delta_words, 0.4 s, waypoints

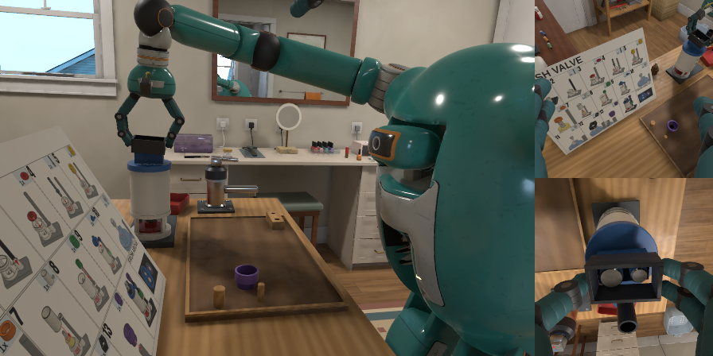R -237 112 767, -9 99 10, -98 -7 -20, 60, tips 0 -38 145, 12 39 146, -12 39 146. L 3 -93 364, -77 56 32, 41 4 91, 126, tips 0 75 145, 12 -74 147, -12 -74 147. Base. Camera 333, 1 23 97, 100 -5 0

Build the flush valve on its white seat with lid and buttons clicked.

R left 2 down 4 away 2 tipnear 5 tipright 4 close 15t500519496i500485498m500485498 L right 1 tipaway 0 B500500500
